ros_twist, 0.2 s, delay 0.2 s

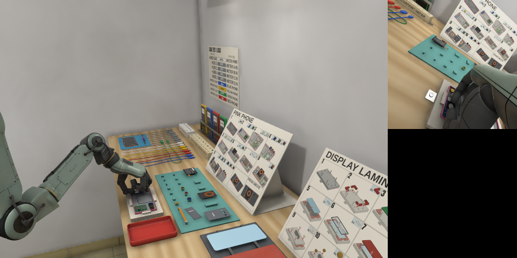R 357 366 18, 4 2 -100, 98 20 4, 4, tips 22 39 129, 24 72 131, 8 53 82, -13 50 73. Camera 619 -724 603, -3 96 -29, 100 1 -5

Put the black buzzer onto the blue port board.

twist: {linear: {x: 0.002, y: -0.011, z: 0.038}, angular: {x: 0.00, y: 0.00, z: 0.00}}
gripper: {position: 0.004}
thumb: {thumb_x: -0.001, thumb_y: 0.006, thumb_z: 0.000}
index: {index_x: -0.005, index_y: 0.004, index_z: -0.001}
middle: {middle_x: 0.000, middle_y: 0.000, middle_z: 0.018}
ring: {ring_x: 0.000, ring_y: -0.004, ring_z: 0.013}
